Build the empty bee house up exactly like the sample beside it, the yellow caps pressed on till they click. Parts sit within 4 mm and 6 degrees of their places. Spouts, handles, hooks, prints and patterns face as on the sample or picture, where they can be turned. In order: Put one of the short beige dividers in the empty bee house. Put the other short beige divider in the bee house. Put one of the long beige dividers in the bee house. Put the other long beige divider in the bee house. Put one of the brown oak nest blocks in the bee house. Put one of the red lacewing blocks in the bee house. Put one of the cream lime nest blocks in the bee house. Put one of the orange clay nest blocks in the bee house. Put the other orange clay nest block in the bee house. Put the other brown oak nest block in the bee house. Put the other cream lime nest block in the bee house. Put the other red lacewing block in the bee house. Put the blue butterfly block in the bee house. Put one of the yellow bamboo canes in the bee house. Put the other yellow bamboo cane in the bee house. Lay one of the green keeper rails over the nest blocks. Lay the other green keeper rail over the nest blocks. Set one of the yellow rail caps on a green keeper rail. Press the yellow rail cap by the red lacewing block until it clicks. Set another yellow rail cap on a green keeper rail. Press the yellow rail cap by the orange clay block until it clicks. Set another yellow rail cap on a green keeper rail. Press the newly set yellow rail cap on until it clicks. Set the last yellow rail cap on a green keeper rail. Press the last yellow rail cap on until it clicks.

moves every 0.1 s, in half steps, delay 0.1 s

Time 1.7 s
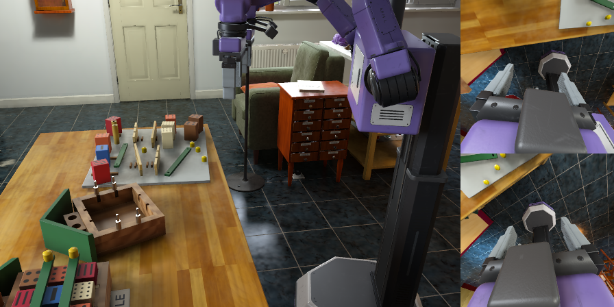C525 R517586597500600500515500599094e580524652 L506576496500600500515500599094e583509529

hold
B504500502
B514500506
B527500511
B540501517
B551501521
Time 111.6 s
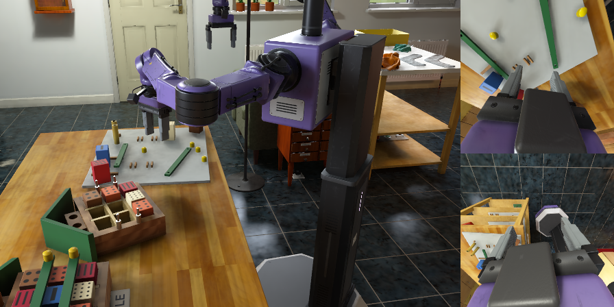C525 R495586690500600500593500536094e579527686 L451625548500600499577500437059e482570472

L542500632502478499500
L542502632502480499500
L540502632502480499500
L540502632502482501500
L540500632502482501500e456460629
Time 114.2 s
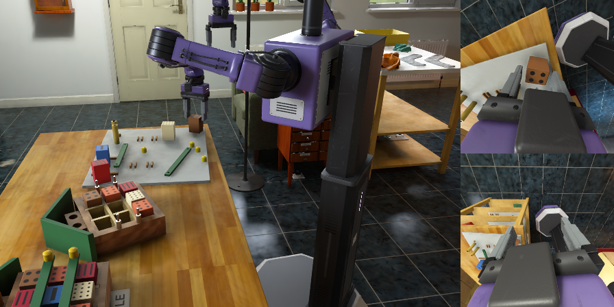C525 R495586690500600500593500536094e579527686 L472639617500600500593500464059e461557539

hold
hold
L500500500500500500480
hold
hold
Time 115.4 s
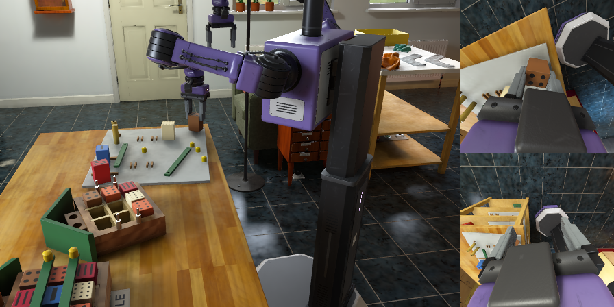C525 R495586690500600500593500536094e579527686 L472636617500600500593500464044e461556537

L494408466499504498500e505460451
L489402439499508498500e505462424
L484414409500510500500e506472398
L480434387498510501500e511482378
L479456375498512501500e514502369
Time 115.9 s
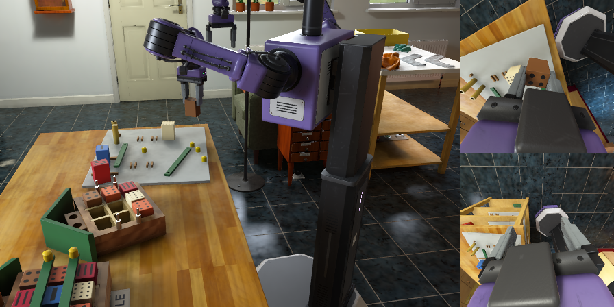C525 R495586690500600500593500536094e579527686 L470618604499600501591501459044e462549521

L477472369498514499500
L476486365498514499500
L477494363498514499500
L477498363498516501500
L477500363498516501500
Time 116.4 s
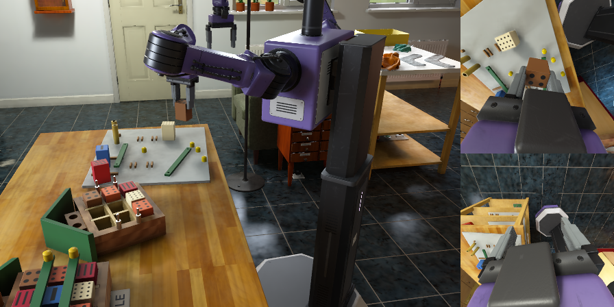C525 R495586690500600500593500536094e579527686 L465614575500600501587501450044e470555491

L477500363498518501500
L477502363498518499500
L475502363498518499500
L475502363498518499500
L477502363498518501500
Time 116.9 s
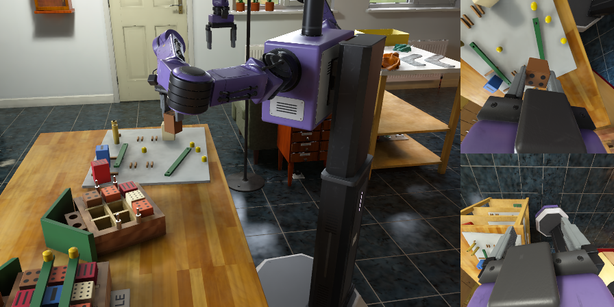C525 R495586690500600500593500536094e579527686 L460614547500600501579500439044e487572468

L477500363498518501500e599584445
L477500363498518501500
L477500361496518499500
L475502362496516501500
L475502362498516501500e578534482
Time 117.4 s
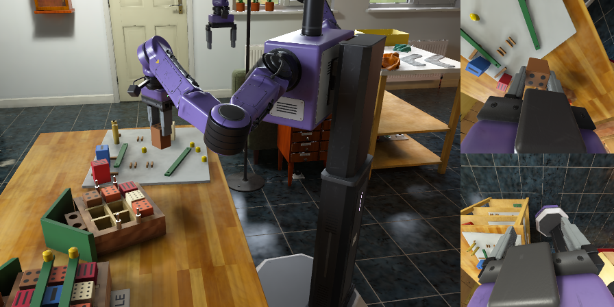C525 R495586690500600500593500536094e579527686 L455614518500600501570501429044e507588459

L475502362498516501500e574514483
L477500361498516499500e566496483
L476500359498516499500e556488486
L477500361498514501500e545490491
L477500361498514501500e536492494
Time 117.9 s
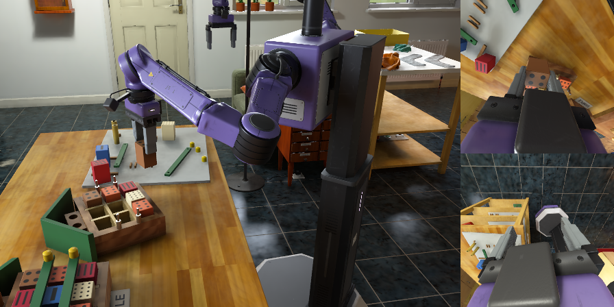C525 R495586690500600500593500536094e579527686 L450614489500600501562501421044e521589455

L477500361498512501500e526490495
L476502365498512501500e512492497
L479506375498510501500e508492498
L482510393498508501500e502498499
L486514415498506501500
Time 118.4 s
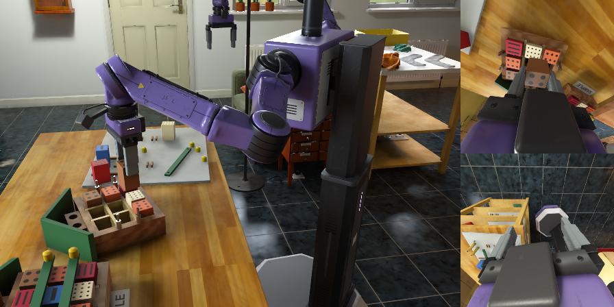C525 R495586690500600500593500536094e579527686 L445615462500600501555501416044e524588455

L491516440
L494516464
L497512482
L498506494498500501500
hold
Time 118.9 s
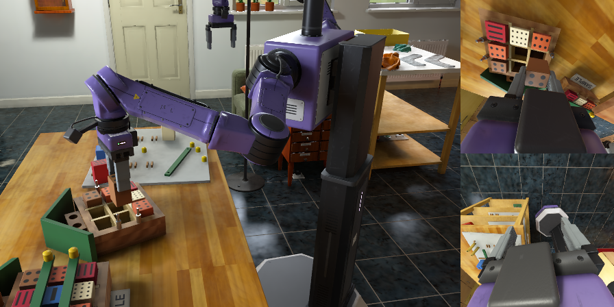C525 R495586690500600500593500536094e579527686 L444618454500600500554500416044e523590455

hold
hold
L502512501
L502524501
L502542501499502498500
L502554501
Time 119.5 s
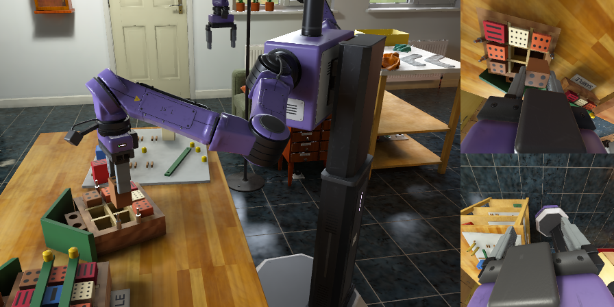C525 R495586690500600500593500536094e579527686 L444620454500600500554500416044e524591456

L501556502
L500550500
L500544500
L502540499e505528509
L502542499
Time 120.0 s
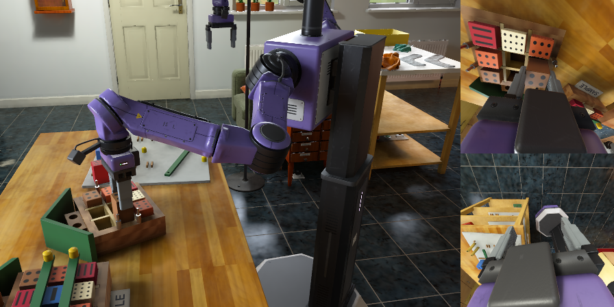C525 R495586690500600500593500536094e579527686 L444631455501600500553500415044e525597457

L501540498
L499534498
L502528499
L502518499
hold
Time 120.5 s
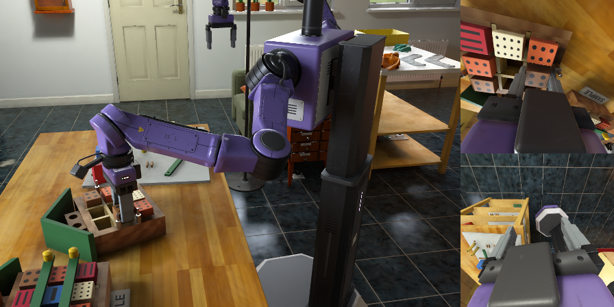C525 R495586690500600500593500536094e579527686 L444639455500600500553500415044e526601459

hold
hold
hold
L502500499500498500510
L502500499500498500507
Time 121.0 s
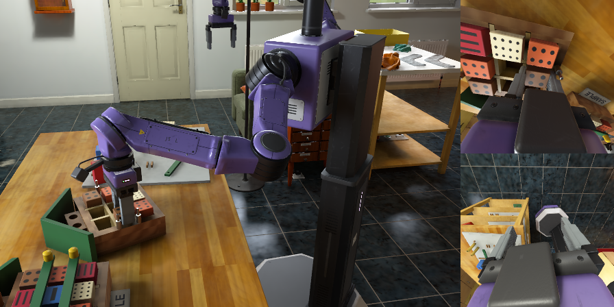C525 R495586690500600500593500536094e579527686 L444639454500600500553500415054e526601459

hold
hold
L498492501
L498482501
L500464508
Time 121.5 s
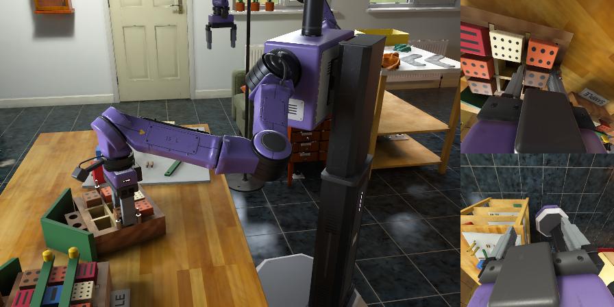C525 R495586690500600500593500536094e579527686 L444638454500600500553500415051e526600458

L502444522500498500500
L502436551500494500500
L505442588500488500500e490460488
L505458619499482498500e487460489
L506474636501478498500e479468493
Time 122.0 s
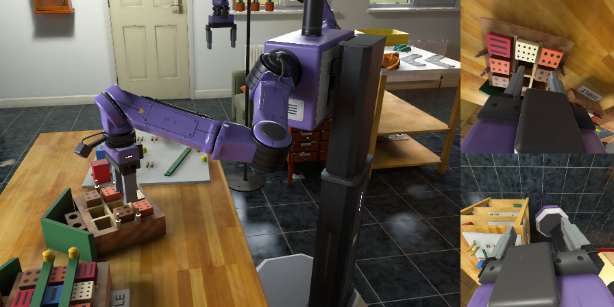C525 R495586690500600500593500536094e579527685 L445627467500600500558500419051e525593456

L505486642502474499508e472466496
L506494644502472499500e460468499
L506498644502470499500
L508500645502468499500
L507500646502468499500
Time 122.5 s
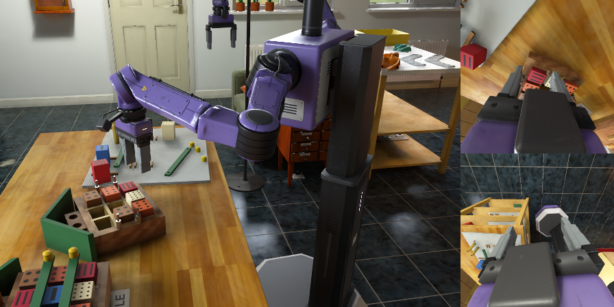C525 R495586690500600500593500536094e579527686 L446625497500600500574499432059e516586456

L506500644500466500500
L506500644500464500500
L506502644501464502500
L507502646502464501500
L507500646502464501500
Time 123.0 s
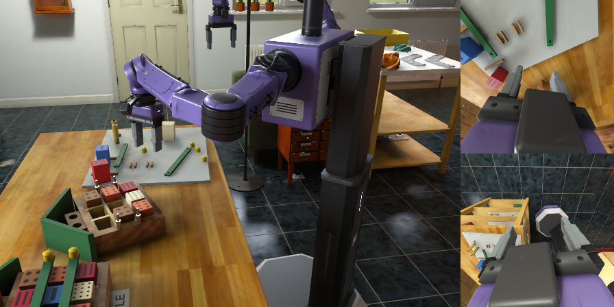C525 R495586690500600500593500536094e579527686 L447625528500600499588499453059e497577461

L506500644502464499500
L504500644502464499500
L504500644502466499500
L505500646501466502500
L505500646501468502500
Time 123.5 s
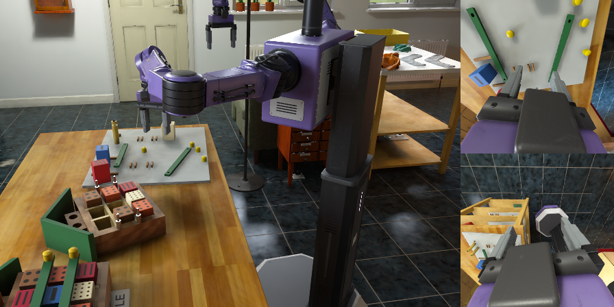C525 R495586690500600500593500536094e579527686 L448625558501600499597499477059e475568479

L505500646501470502500e426466619
L503500643502474501500e438474624
L504502638502476501500e450480623
L504506624502480501500e463482617
L503512605502484501500e474490599
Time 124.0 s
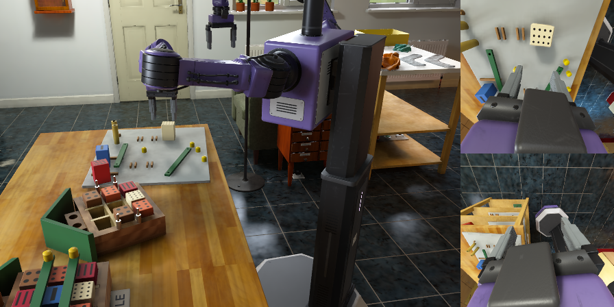C525 R495586690500600500593500536094e579527686 L449626587501600499600499496059e462562506

L502514579502488501500e484498573
L500516550
L497514526
L497510511
hold
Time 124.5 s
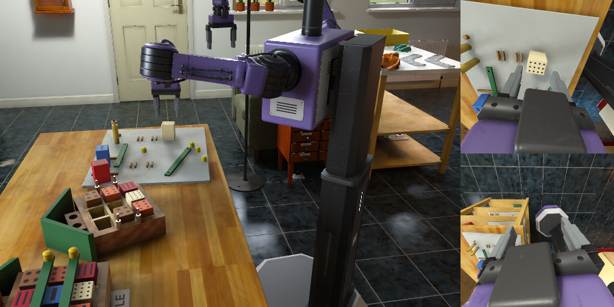C525 R495586690500600500593500536094e579527686 L449629598500600500600500501059e459562516

hold
hold
L499510498
L499524496500498500500
L499540496
L499548496
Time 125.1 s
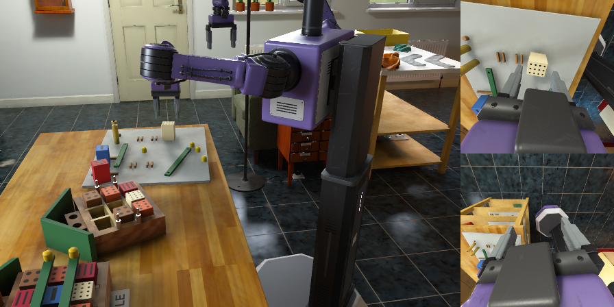C525 R495586690500600500593500536094e579527686 L449631598500600500600500502059e459564516

L499544498
L500534500
hold
L500508500
hold
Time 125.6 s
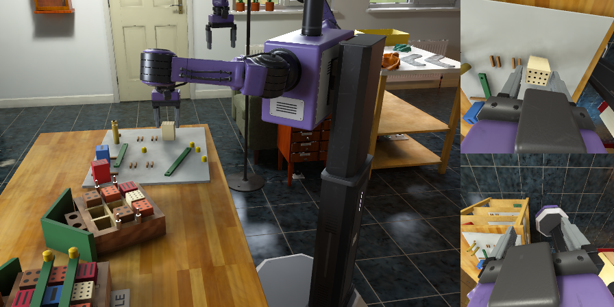C525 R495586690500600500593500536094e579527686 L449639598500600500600500502059e459566517

L500500500500500500480
hold
hold
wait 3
L500488500e501500496
L501472498e502496491
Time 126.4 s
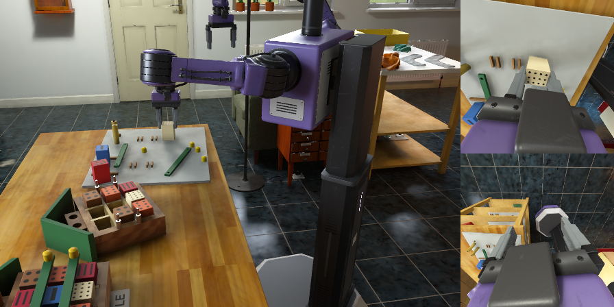C525 R495586690500600500593500536094e579527686 L449639598500600500600500502044e459566517

L500444494500502500500
L500420485500506500500
L497404459500510500500
L492402429500514500500e521470429
L490416399500518500500e530486402
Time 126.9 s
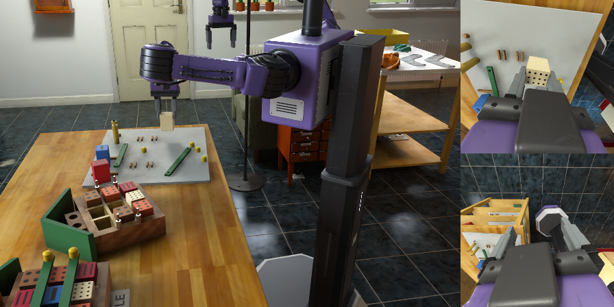C525 R495586690500600500593500536094e579527686 L449625594500600500600500498044e461560509

L487436377498522501500e537502391
L486460365498524501500
L486476358498526499500
L486490356498528499500
L488496356498530499500
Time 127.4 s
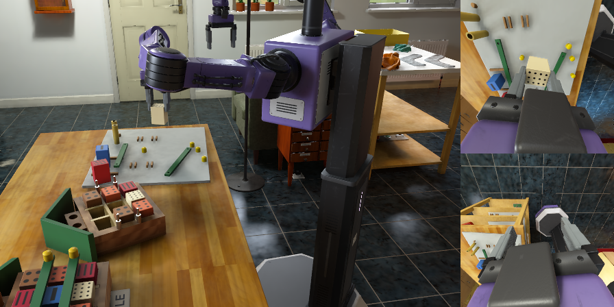C525 R495586690500600500593500536094e579527686 L446614568500600501598501482044e472563485

L487500354498530499500
L487500354498530499500
L485500354498532501500
L485500354498532501500
L485500354498534501500
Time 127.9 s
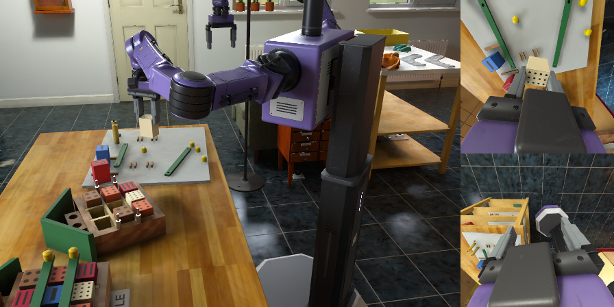C525 R495586690500600500593500536094e579527686 L443613537500600500592500460044e489574466

L485500354498534499500
L485502354498534499500e577538463
L485502354498532499500
L487502354498532501500
L487500354498530501500
